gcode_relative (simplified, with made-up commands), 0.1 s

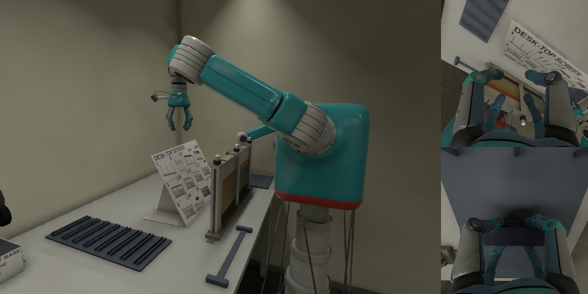R 453 -438 43, 1 0 -100, -65 -76 -1, 49, tips 0 -32 122, 31 0 122, 0 30 122, -30 0 122. L 500 151 372, -1 0 -100, 99 -11 -1, 50, tips 0 32 123, 32 0 123, 0 -32 123, -32 0 123. Base. Camera -12 900 477, 40 -89 -19, -91 -42 3

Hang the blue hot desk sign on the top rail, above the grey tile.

T1 G91 G1 X-0.4 Y1.3 Z10.7 A0.0 B0.0 C0.0 S33.5
T1 M100 (thumb) 0.0 -1.4 0.8
T1 M100 (index) 1.1 0.0 0.1
T1 M100 (middle) 0.0 1.0 0.5
T1 M100 (ring) -0.9 0.0 -0.2
T2 G91 G1 X0.0 Y0.0 Z0.0 A0.0 B0.0 C0.0 S50.0
